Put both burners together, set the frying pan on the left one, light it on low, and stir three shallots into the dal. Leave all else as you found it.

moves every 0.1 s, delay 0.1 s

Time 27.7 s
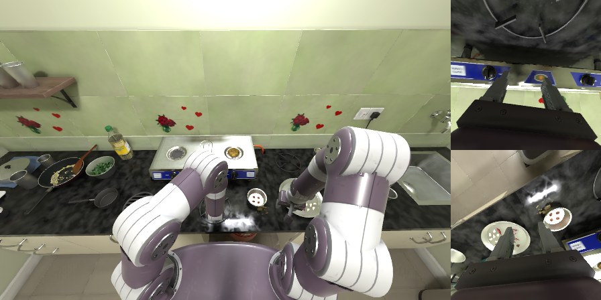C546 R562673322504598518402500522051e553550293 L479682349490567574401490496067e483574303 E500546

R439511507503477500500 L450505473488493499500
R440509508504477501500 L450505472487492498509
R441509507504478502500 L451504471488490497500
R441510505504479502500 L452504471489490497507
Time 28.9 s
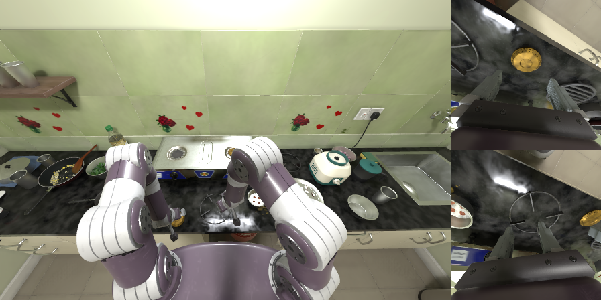C546 R496689330484595528416502446051e513568301 L432700321489592536405500470094e436578310 E500546

R490511499e518524471
R497504499e548537438 Le500500502
Re541528448
Re528520464
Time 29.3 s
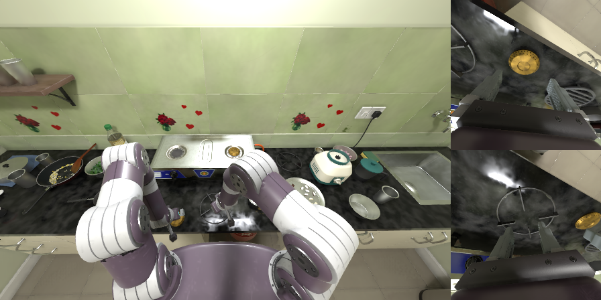C546 R491691331481594529417501444051e517571294 L432697321489593536405500470094e436575311 E500546

Re525520469
Re525520469
Re525520469
Re525520469
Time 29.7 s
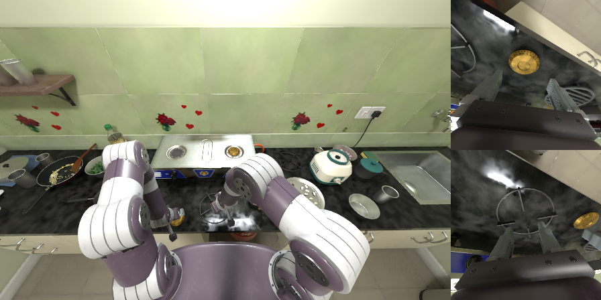C546 R491691331481594528417501444051e518571294 L432698321489593536405500470094e436576311 E500546

Re525520469
Re525520469 L502499499
Re525520469
Re525520469
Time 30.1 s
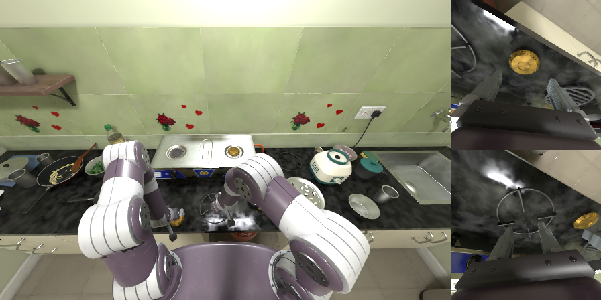C546 R491691331481594528417501444051e517571294 L432698321489593536405500470094e436576311 E500546

Re525520469
Re525520469
Re525520469
Re525520469
